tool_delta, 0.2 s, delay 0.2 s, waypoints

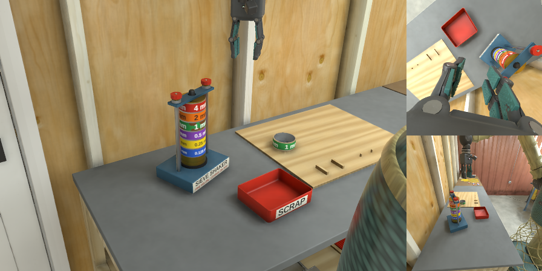R 114 307 1047, 1 100 0, -96 1 29, 46. Camera 718, 0 48 88, 100 0 0

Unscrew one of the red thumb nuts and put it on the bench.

R476591529499499594500
